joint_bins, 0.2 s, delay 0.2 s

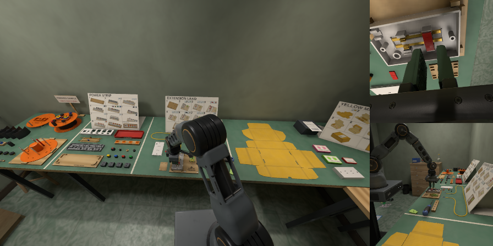R joints -26 38 106 0 36 -58, 460 198 55, 0 0 -100, -99 11 0, 18. Torso joints 508. Base. Camera 24 162 745, 75 -4 -65, -6 -100 0

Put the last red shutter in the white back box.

128 128 128 128 128 128 49 128 128 128 128
